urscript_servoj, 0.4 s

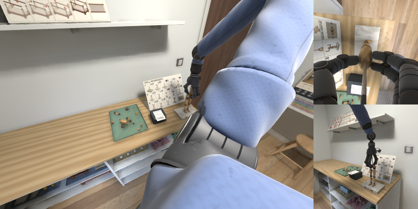R joints 13 134 -62 116 -35 21 -53, 274 -847 204, 0 -3 -100, -87 50 -2, 27, tips 0 -27 159, 15 23 160, -15 22 161. Torso joints 719. Base. Head -56 40. Camera 99 -81 725, 43 -63 -65, -83 -56 0
servoj([0.2292, 2.3401, -1.0809, 2.0223, -0.6122, 0.3639, -0.9189])
rq_move(210)
set_thumb([0.000, -0.027, 0.159])
set_index([0.015, 0.023, 0.160])
set_middle([-0.015, 0.022, 0.161])
set_torso([0.719])
set_base([0.000, 0.000, 0.0000])
set_head([-0.9807, 0.6952])

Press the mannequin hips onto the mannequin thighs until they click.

servoj([0.2182, 2.3262, -1.0792, 2.0208, -0.6132, 0.3480, -0.9245])
rq_move(235)
set_thumb([0.000, -0.014, 0.153])
set_index([0.015, 0.013, 0.156])
set_middle([-0.015, 0.009, 0.155])
set_base([0.000, 0.000, -0.0003])
set_head([-0.9783, 0.6954])
